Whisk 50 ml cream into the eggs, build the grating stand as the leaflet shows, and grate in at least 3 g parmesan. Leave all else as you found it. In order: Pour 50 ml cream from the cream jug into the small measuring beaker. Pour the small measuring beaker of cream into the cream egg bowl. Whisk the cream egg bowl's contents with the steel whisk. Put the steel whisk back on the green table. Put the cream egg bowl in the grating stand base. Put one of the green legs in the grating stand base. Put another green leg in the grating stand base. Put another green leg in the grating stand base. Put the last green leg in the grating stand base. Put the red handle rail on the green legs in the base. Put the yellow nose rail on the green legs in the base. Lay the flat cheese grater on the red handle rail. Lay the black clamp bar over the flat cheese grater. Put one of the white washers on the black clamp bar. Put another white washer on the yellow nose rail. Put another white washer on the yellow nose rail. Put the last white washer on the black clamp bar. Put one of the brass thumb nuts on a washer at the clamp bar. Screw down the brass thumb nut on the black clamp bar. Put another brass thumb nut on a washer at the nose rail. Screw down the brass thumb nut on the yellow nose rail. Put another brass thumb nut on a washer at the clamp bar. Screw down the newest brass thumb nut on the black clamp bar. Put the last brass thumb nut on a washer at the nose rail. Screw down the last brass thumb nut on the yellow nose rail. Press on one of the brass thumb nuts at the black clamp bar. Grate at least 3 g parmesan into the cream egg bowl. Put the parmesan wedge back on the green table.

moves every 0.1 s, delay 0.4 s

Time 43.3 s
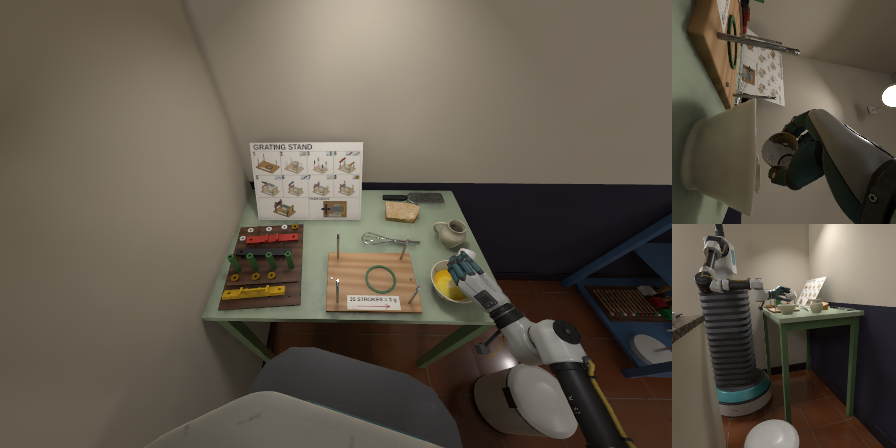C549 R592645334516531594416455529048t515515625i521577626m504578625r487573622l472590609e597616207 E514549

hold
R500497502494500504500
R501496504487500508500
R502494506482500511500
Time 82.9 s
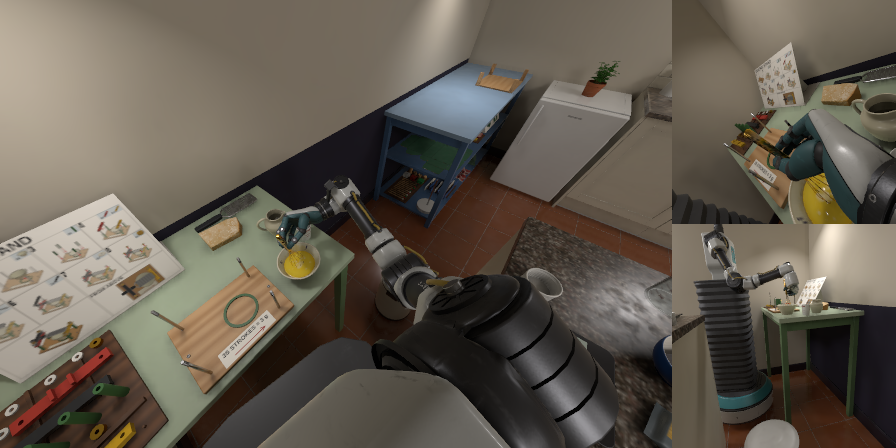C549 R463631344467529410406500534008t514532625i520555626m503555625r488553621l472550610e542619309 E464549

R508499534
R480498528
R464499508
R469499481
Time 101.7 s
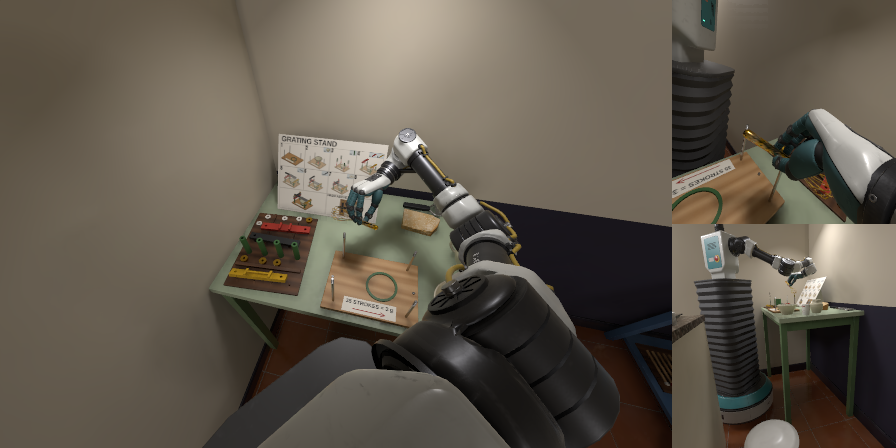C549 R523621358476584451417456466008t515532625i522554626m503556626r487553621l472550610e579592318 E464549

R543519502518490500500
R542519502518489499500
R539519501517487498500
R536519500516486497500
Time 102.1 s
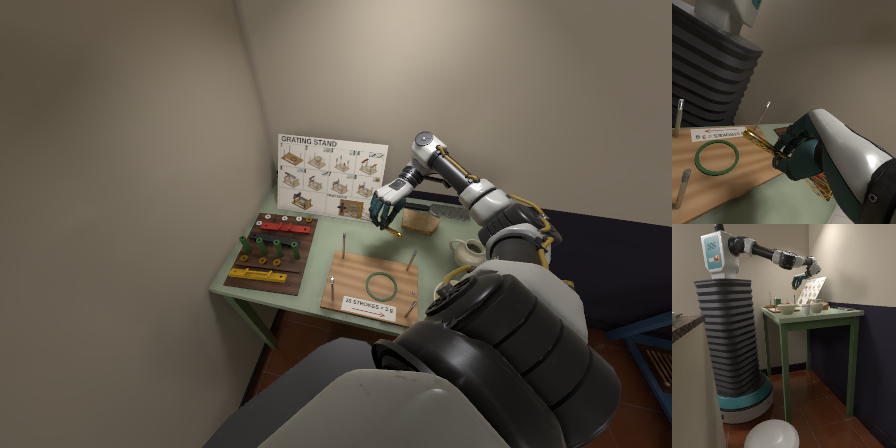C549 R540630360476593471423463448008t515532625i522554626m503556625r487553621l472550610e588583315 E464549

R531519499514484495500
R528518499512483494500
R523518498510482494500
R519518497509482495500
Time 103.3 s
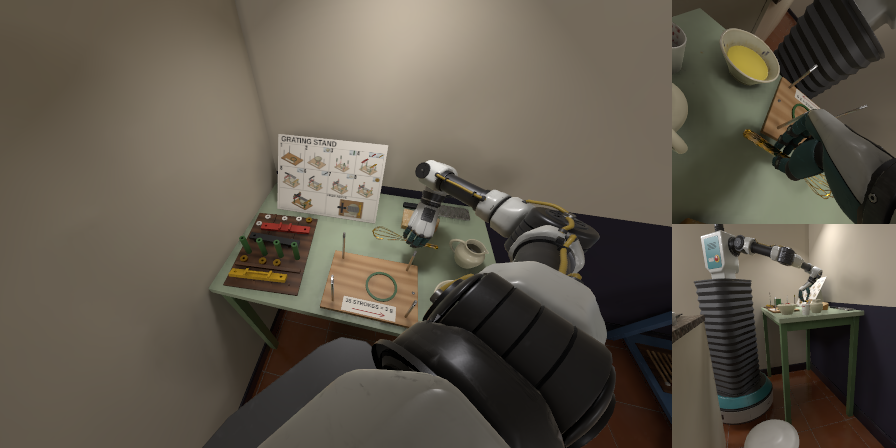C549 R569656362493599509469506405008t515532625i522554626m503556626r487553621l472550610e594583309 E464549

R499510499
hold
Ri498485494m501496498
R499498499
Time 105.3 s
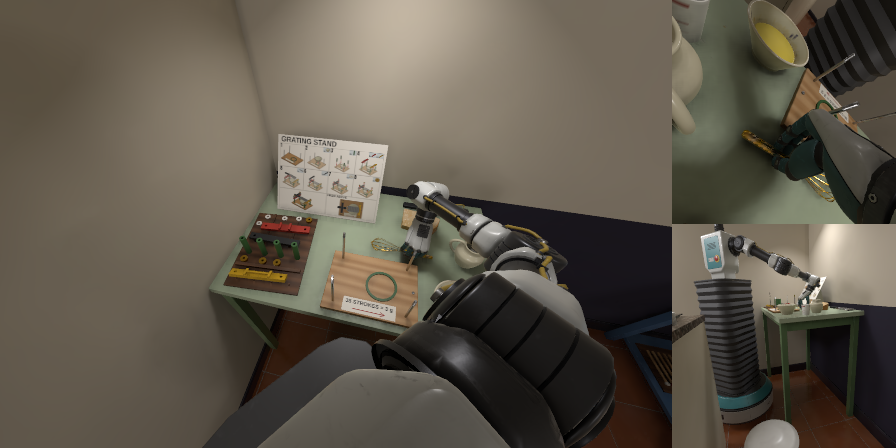C549 R569668361492599512475510404008t516531625i523554626m504555625r487553621l472550610e589594306 E464549

Rt500492499i501515500m500511500r500514501l500513500
Rt500488499i499519499m500515501r500516501l500521500
Rt499495499i498513499m500511500r500513501
Rm500506500r500507500
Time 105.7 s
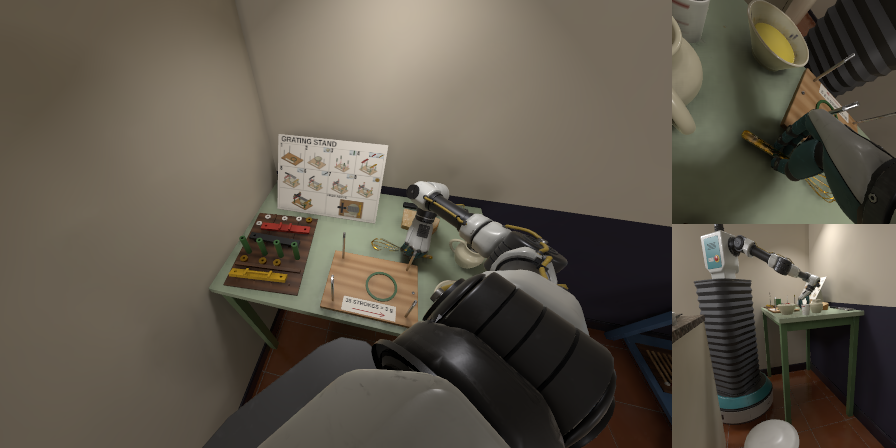C549 R569668361493599512475510404012t516529626i523555626m504556625r487553621l472551610e589594306 E464549

Rt499503500i499500500l500505499
Rt500502500m500501500
Rl500501500
hold
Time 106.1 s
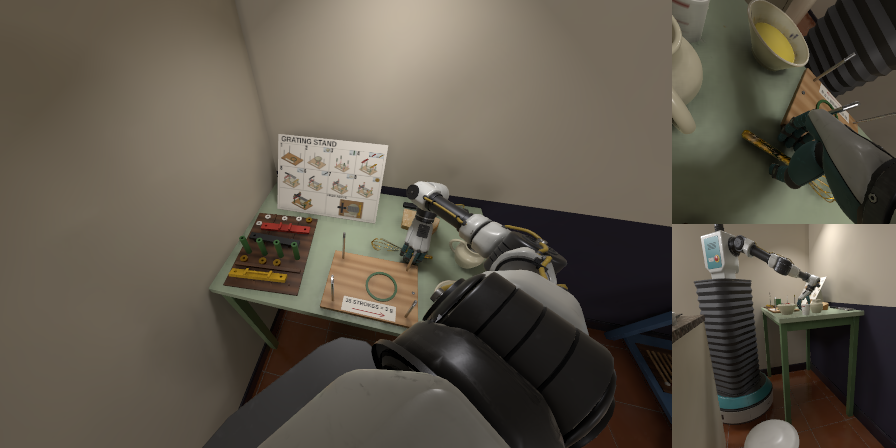C549 R569669361493599512475510404036t515520624i522572625m504570625r487571622l472572610e589594306 E464549

hold
R500478499502499500500
R498459499503499499500
R491447507505497497500
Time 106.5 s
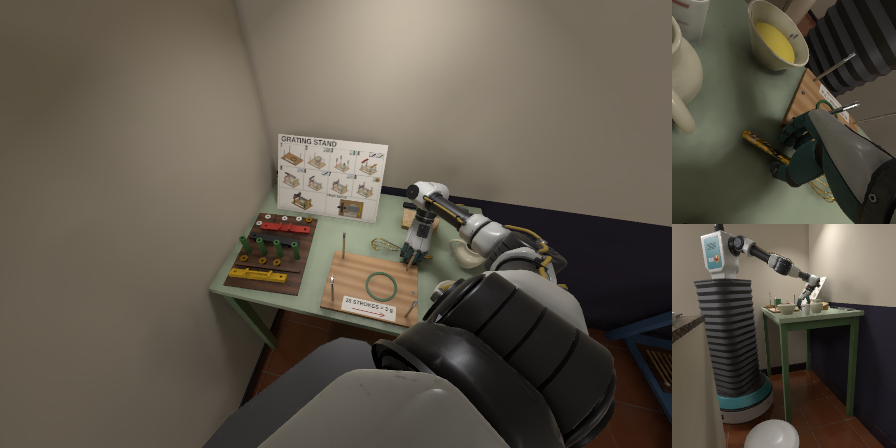C549 R569669361493599512475510404034t515522624i522572626m504571625r487572621l472574609e589594306 E464549

R482451515506496496500
R477455525507495495500
R477458529508495495500
R479459531509495496500
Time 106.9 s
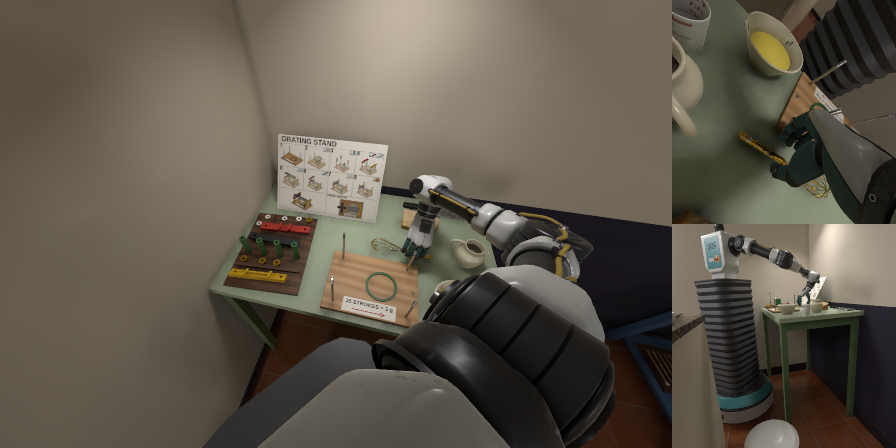C549 R569660362493599515476513404034t515522624i522572626m504571625r487572621l472574609e594586307 E464549

R482458530511495496500
R487458528513495497500
R492462524515495497500
R497474515511497498500
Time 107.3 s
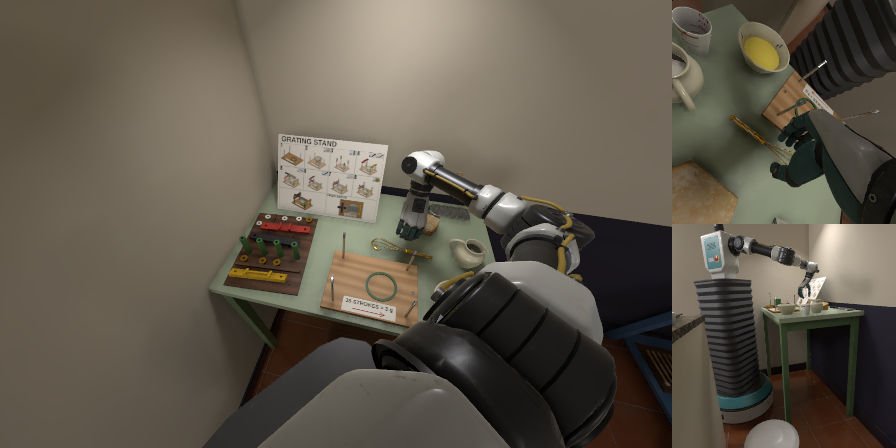C549 R561642373498597525484525404034t515522624i522572626m504571625r487572621l472574609e591583312 E464549

R499488506
hold
R499499499
hold
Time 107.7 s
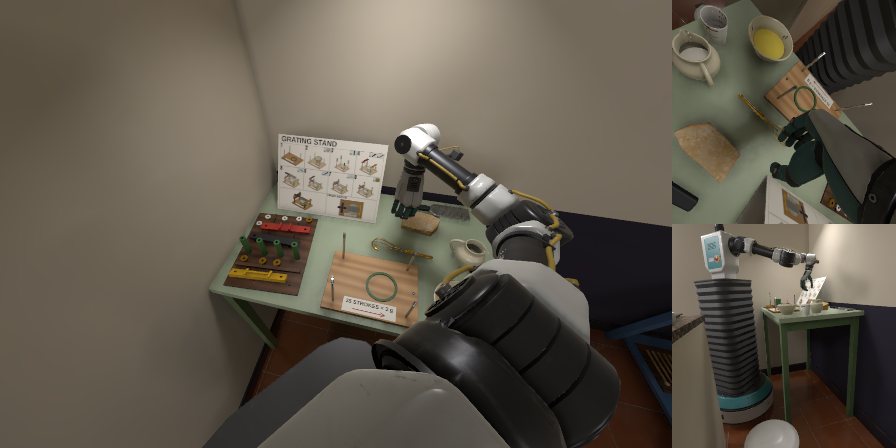C549 R558629382500592540490540409034t515522624i522572626m504571625r487572621l472574609e589583315 E464549

B498502498
B493507491
B486516481
B479525471
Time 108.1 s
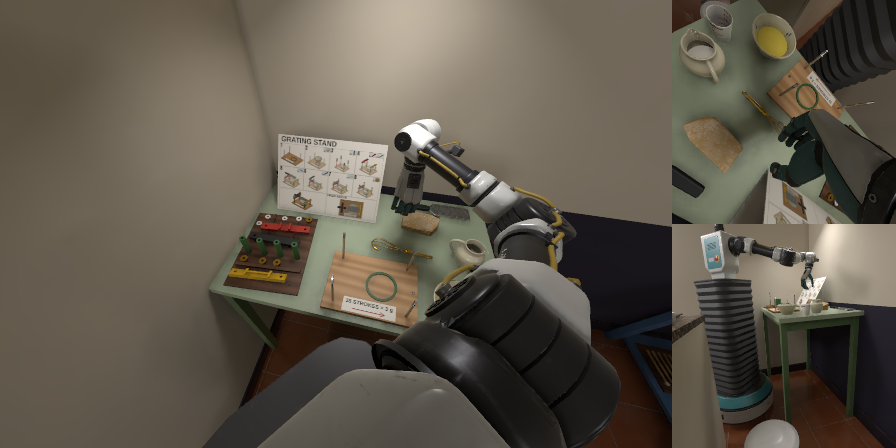C549 R558627383500591542491542410034t515522624i522572626m504571625r487572621l472574609e589581315 E464549

B473532463
B468538455
B464543450
B462546447
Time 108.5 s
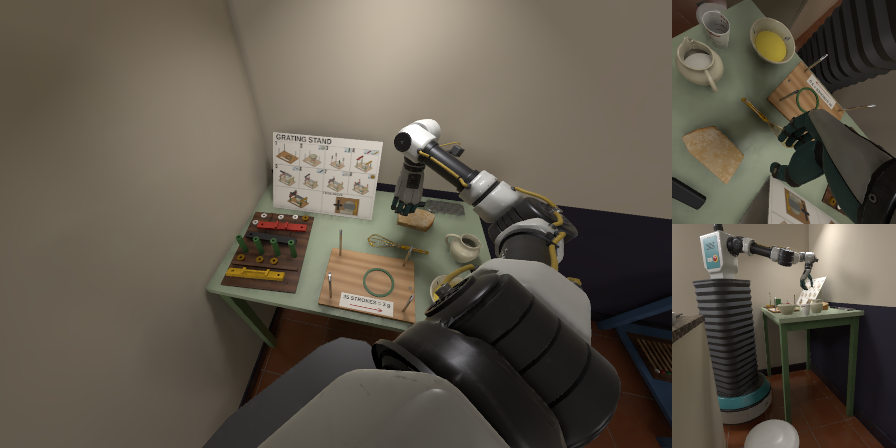C549 R557628382500591541490541409034t515522624i522572626m504571625r487572621l472574609e588581315 E464549

B461546446
B462546446
B465543450
B469538456
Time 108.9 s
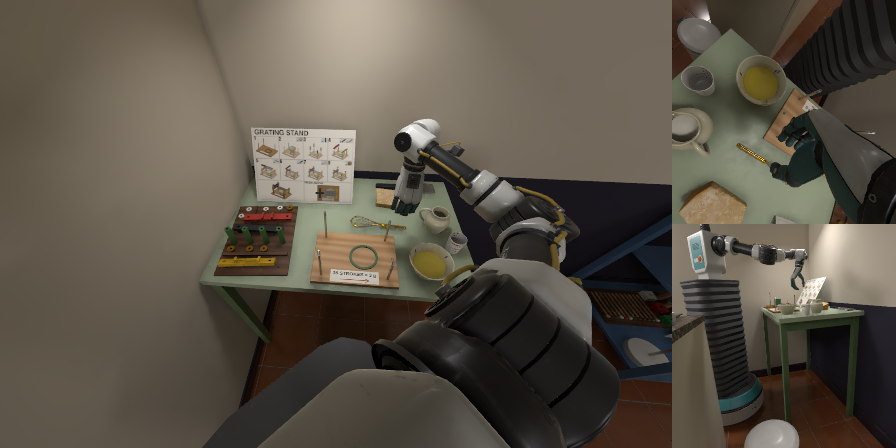C549 R557627383500591542491542410034t515522624i522572626m504571625r487572621l472574609e589581315 E464549

B473532462
B479524472
B486515481
B494507491
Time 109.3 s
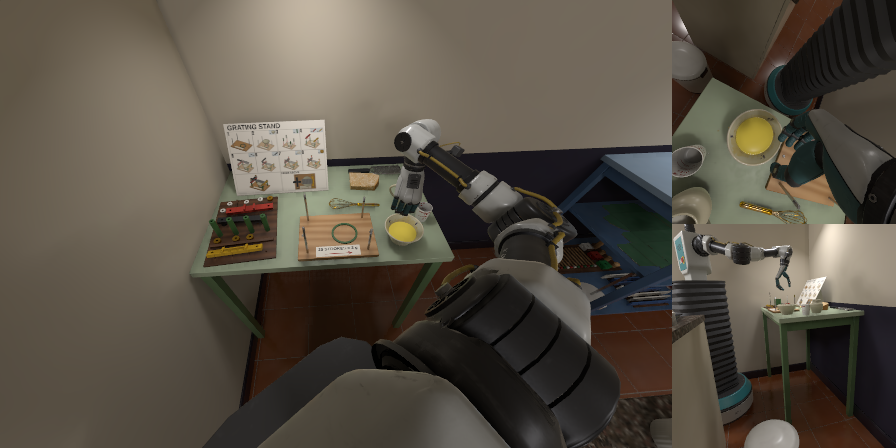C549 R557627384500591542491542410034t515522624i522572626m504571625r487572621l472574609e589581317 E464549

hold
hold
hold
hold
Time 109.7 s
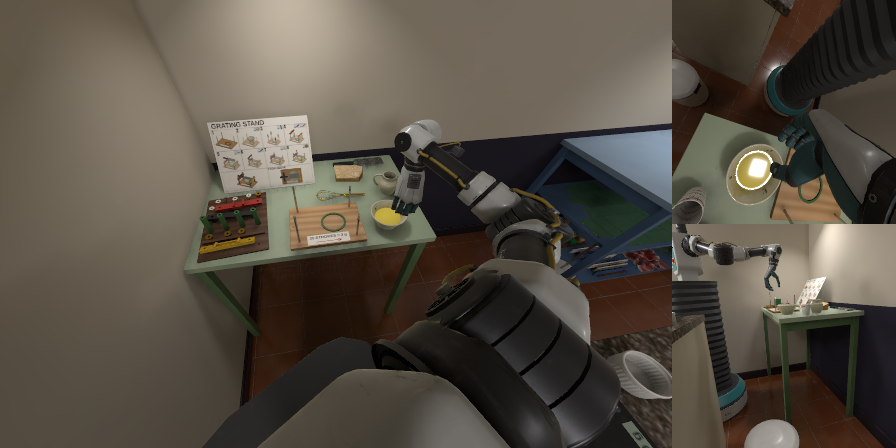C549 R558627385500591542490542410034t515522624i522572626m504571625r487572621l472574609e589582318 E464549

hold
hold
hold
hold
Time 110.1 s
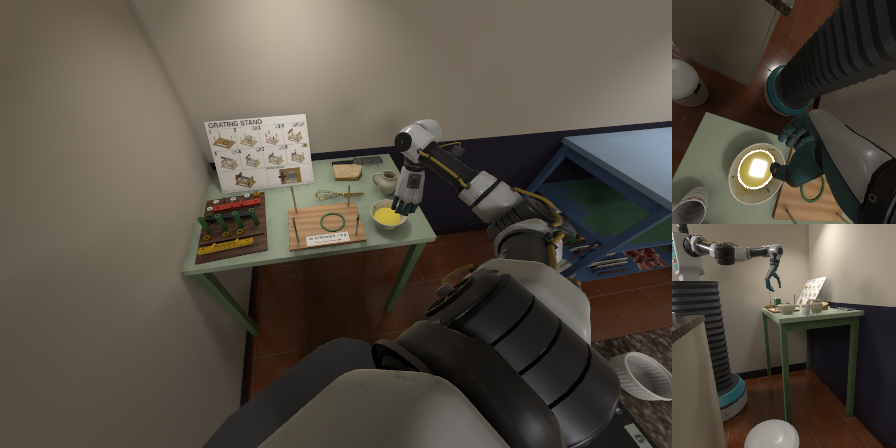C549 R558628383500591541490541409034t515522624i522572626m504571625r487572621l472574609e589581314 E464549

hold
hold
R499498499
R495503498503500498500
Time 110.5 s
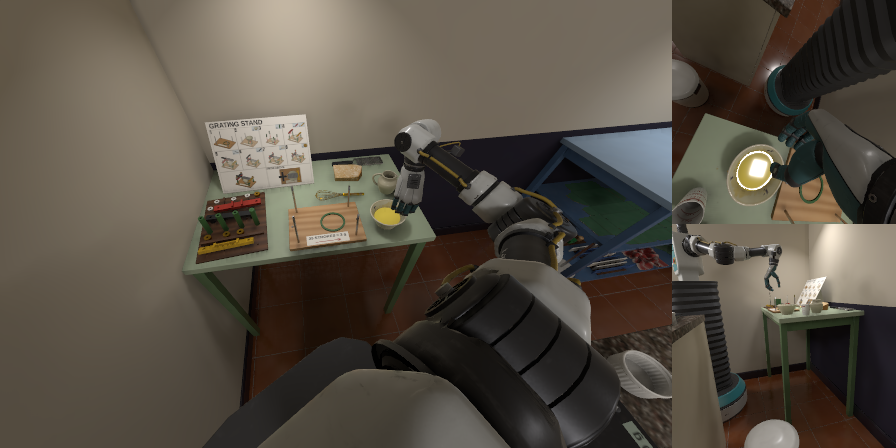C549 R558627383500591542491542410034t515522624i522572626m504571625r487572621l472574609e589581316 E464549

R487515498509500495500
R478529494514501493500
R472538488517501493500
R473543484518501496500
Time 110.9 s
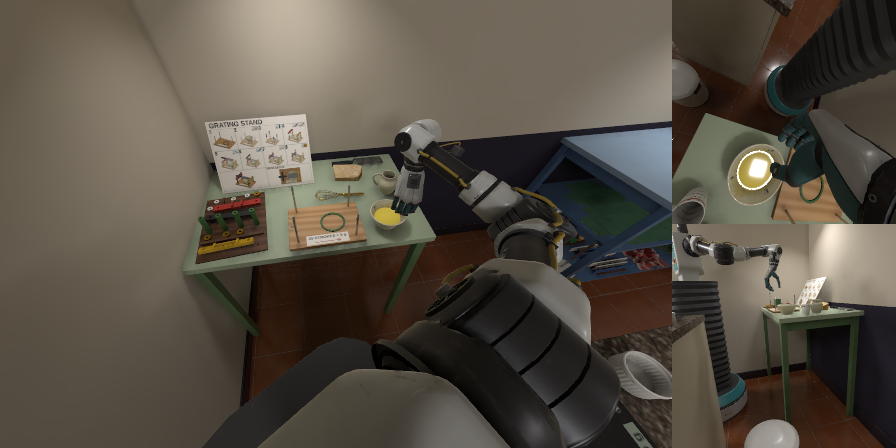C549 R557628383501591542491542410034t515522624i522572626m504571625r487572621l472574609e589581315 E464549

R478545483519500499500
R485539486516500501500
R492522492
hold
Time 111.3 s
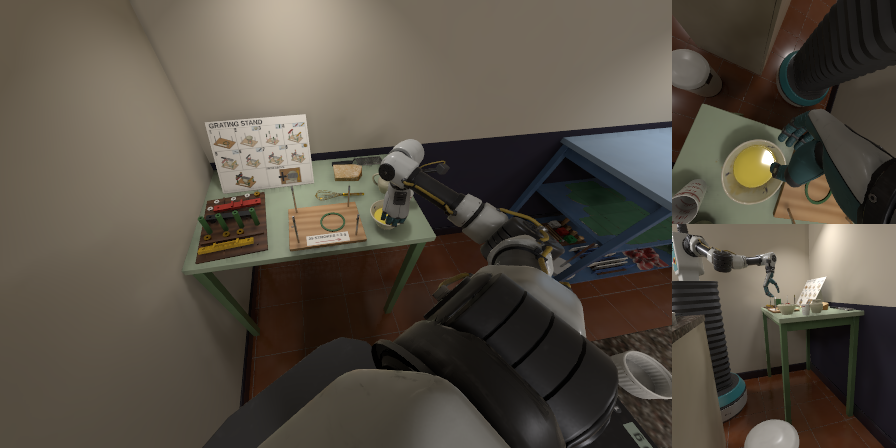C549 R549641381508580559494560420034t515522624i522572626m504571625r487572621l472574609e588594308 E464549

R499499500501500500500
hold
hold
R499505507
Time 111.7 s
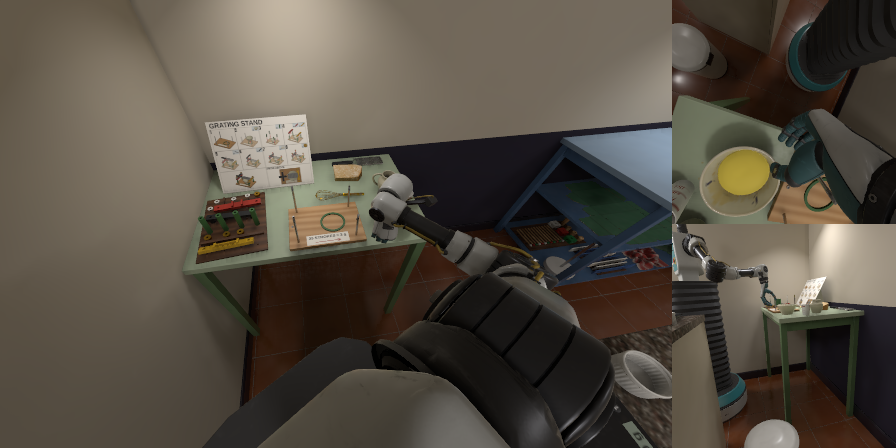C549 R545651378508571570493570429034t515522624i522572626m504571625r487572621l472574609e588602301 E464549

R500512512
R499515514
R500511512
R500509510
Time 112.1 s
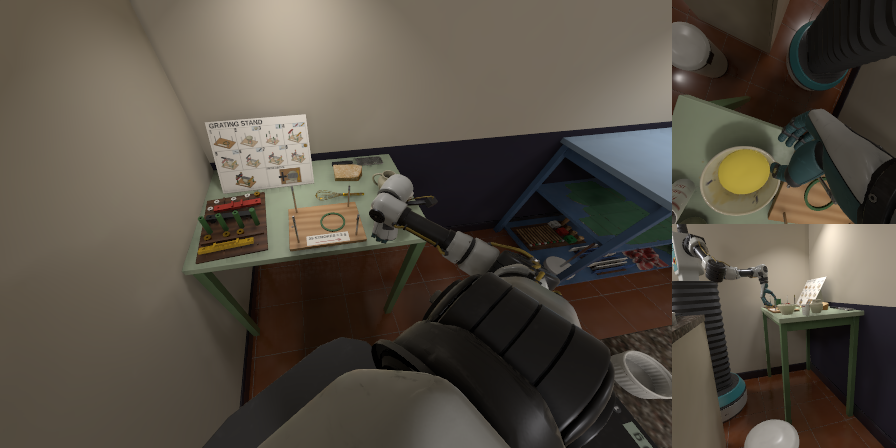C549 R545651378507571570493571430034t515522624i522572626m504571625r487572621l472574609e588602300 E464549

R500507508
R499504505
hold
hold
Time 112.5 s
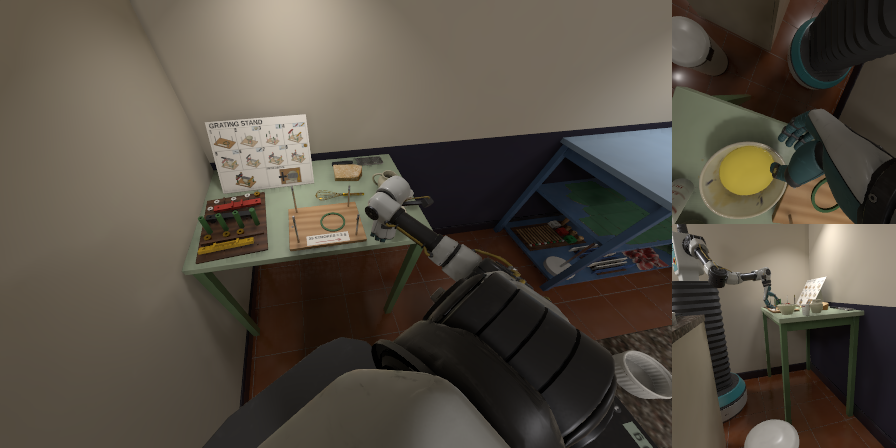C549 R546656383507571570493571430034t515522624i522572626m504571625r487572621l472574609e581609300 E464549

hold
Rt500505500i499494500m500495500r500495500l500495500
R500499499
Rt500505500i500494500m500495500r500495500l500495500
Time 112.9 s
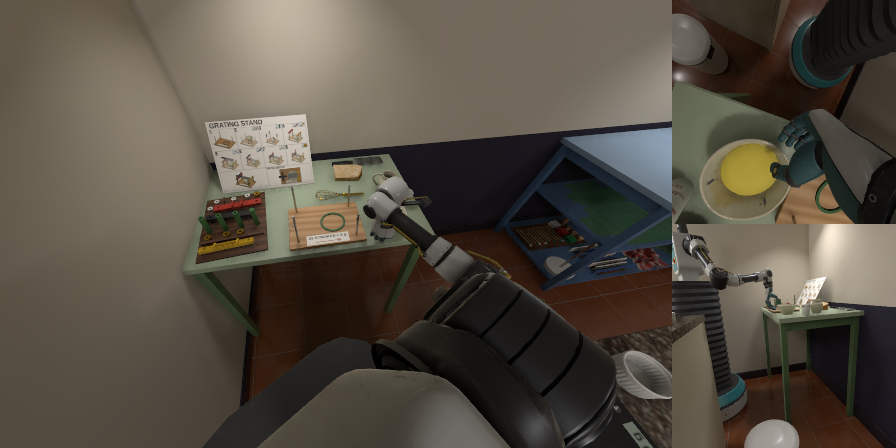C549 R546658385507571570493571430034t515522624i522572626m504571625r487572621l472574609e577611300 E464549

Rt500504500i500494500m500495500r500495500l500495500
Rt500504500i500494500m500495500r500495500l500494500
Rt500504500i500494500m500495500r500495500l501494500
Rt500504500i500494500m500495500r500495500l501494500
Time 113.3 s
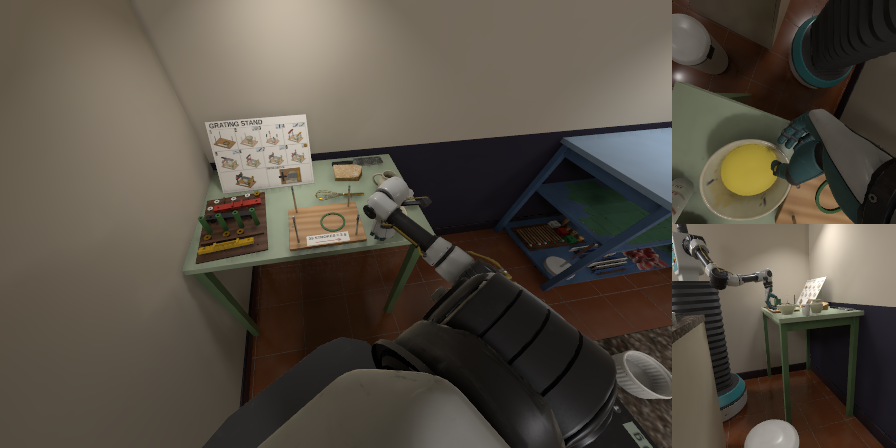C549 R546658385507571570493571430026t515526624i521567626m504567625r487567621l472569609e578611300 E464549

Rt500504500i500494500m500495500r500495500l500494500
Rt500504500i500494500m500495500r500495500l500494500
Rt500505500i500493500m500495500r500495500l500494500
Rt500505500i500499499m500495500r500495500l500495500
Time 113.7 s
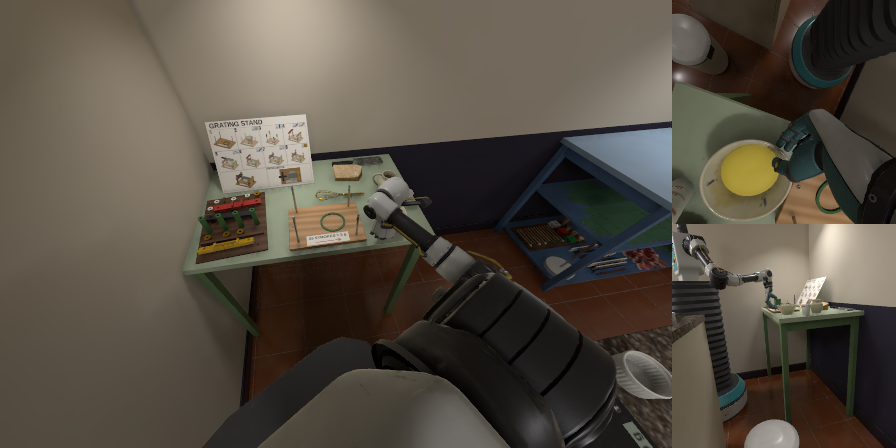C549 R546658385507571570493571430015t515531624i521560626m504561625r487562622l472563609e578611300 E464549

Rt500501500m500495500r500495500
Rt500508497i499492497m500499499r500493500l500495500
Rt502522491i499483494m500496497
Rt504534482i498477490m500494495
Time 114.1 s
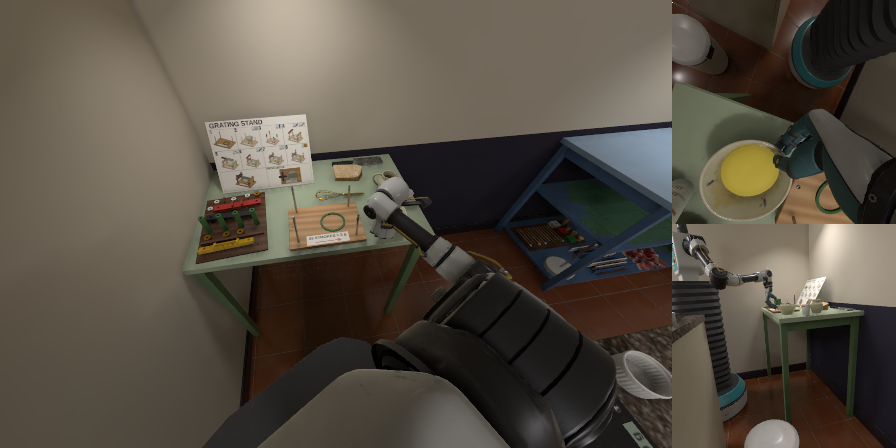C549 R546658385507571570493571430005t515535625i521555627m504554625r487555622l472554610e578611300 E464549

Rt504536481i498476489m501493496
Ri496475488r500499500
hold
Rm500493496
